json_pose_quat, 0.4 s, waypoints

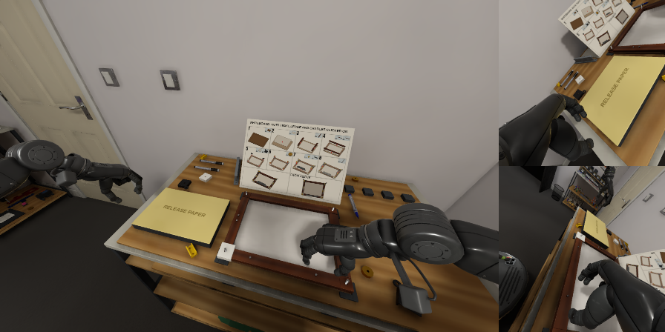R 325 -182 91, 0 0 -100, 46 89 0, 54, tips 15 12 124, 23 82 125, 6 81 125, -10 40 66, -21 39 60. L 521 397 136, 0 0 -100, -79 61 0, 40, tips 15 -19 124, 24 -74 126, 7 -74 126, -10 -40 66, -21 -39 60. Base. Head 0 30. Camera 135 0 531, 81 0 -59, 0 -100 0
{"right": {"position": [0.325, -0.182, 0.091], "rotation": [0.000, -0.236, -0.972, 0.001], "gripper": 0.054, "thumb": [0.015, 0.012, 0.124], "index": [0.023, 0.082, 0.125], "middle": [0.006, 0.081, 0.125], "ring": [-0.010, 0.040, 0.066], "little": [-0.021, 0.039, 0.060]}, "left": {"position": [0.521, 0.397, 0.136], "rotation": [0.001, 0.440, -0.898, 0.001], "gripper": 0.040, "thumb": [0.015, -0.019, 0.124], "index": [0.024, -0.074, 0.126], "middle": [0.007, -0.074, 0.126], "ring": [-0.010, -0.040, 0.066], "little": [-0.021, -0.039, 0.060]}, "base": [0.000, 0.000, 0.000], "head": [-0.002, 0.523]}

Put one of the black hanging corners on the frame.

{"right": {"position": [0.287, -0.327, 0.090], "rotation": [-0.001, -0.298, -0.955, -0.002], "middle": [0.006, 0.082, 0.125], "ring": [-0.010, 0.040, 0.065], "little": [-0.022, 0.039, 0.060]}, "left": {"rotation": [0.001, 0.440, -0.898, 0.000], "index": [0.024, -0.074, 0.125], "middle": [0.007, -0.075, 0.126]}, "head": [-0.003, 0.522]}
